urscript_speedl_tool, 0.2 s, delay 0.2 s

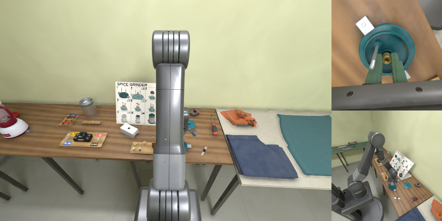R 82 690 520, 0 100 0, -54 0 -84, 15. Base. Camera 738, 0 64 76, 100 0 0

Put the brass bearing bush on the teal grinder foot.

speedl(in_tool([0.000, 0.001, 0.010, -0.01, -0.01, 0.00]), a=5)
rq_move(187)
set_base([0.000, 0.000, 0.00])
